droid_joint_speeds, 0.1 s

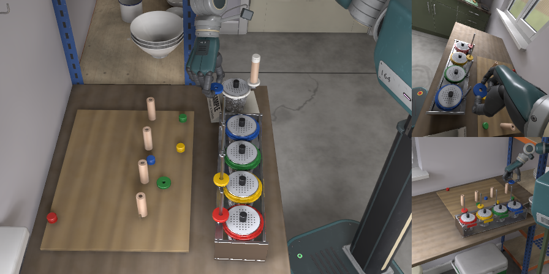R joints 110 83 -116 114 116 -52 -21, 433 -240 202, -17 17 -97, 69 72 0, 19, tips 17 23 107, 17 69 108, 6 44 65, -10 41 59, -22 41 53. Torso joints 775. Base. Camera 829 629 1047, -27 -63 -73, -92 38 1

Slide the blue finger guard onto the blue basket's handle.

[0.00, 0.00, 0.00, 0.00, 0.00, 0.00, 0.00, 0.96, 0.000, 0.000, 0.000, 0.000, 0.000, 0.000, 0.000, 0.000, 0.000, 0.000, 0.000, 0.000, 0.000, 0.000, 0.000, 0.000, 0.000, 0.000, 0.00]
